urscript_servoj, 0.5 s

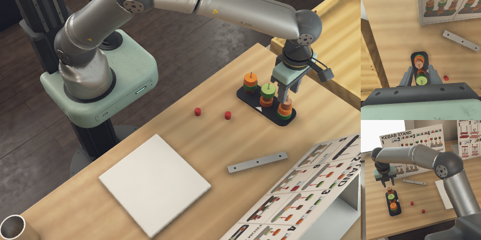R joints -15 38 29 79 -19 68 45, 534 329 930, 0 0 -100, 3 -100 0, 39. Torso joints 428. Camera 905 -278 1781, -48 33 -81, 65 76 -7
servoj([-0.2704, 0.6634, 0.5031, 1.3805, -0.3268, 1.1820, 0.7810])
rq_move(164)
set_torso([0.428])

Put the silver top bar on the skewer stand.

servoj([-0.0047, 0.6534, 0.6530, 1.4527, -0.4125, 1.1742, 0.0740])
rq_move(154)
